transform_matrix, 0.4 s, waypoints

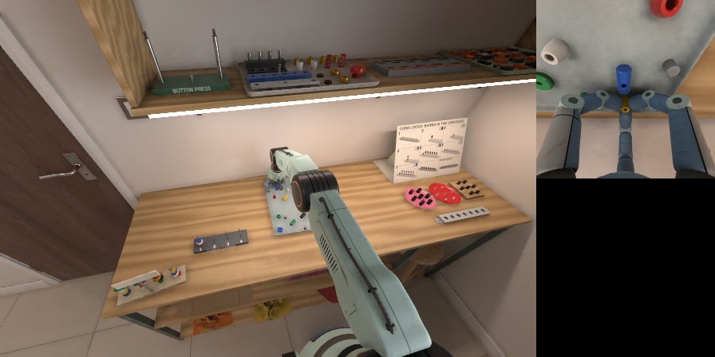R 769 47 11, 32 2 -95, 42 89 16, 10, tips 0 -14 132, 11 7 133, -10 6 131. Base. Camera 48 197 774, 70 -11 -71, -16 -99 0
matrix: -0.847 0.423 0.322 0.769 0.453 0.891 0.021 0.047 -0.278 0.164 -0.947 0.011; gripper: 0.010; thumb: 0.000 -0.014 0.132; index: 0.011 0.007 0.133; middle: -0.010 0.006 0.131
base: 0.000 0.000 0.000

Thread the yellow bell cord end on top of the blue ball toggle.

matrix: -0.847 0.423 0.322 0.769 0.453 0.891 0.021 0.049 -0.278 0.164 -0.947 0.025; gripper: 0.000; thumb: 0.000 -0.009 0.129; index: 0.004 0.002 0.128; middle: -0.005 0.003 0.128
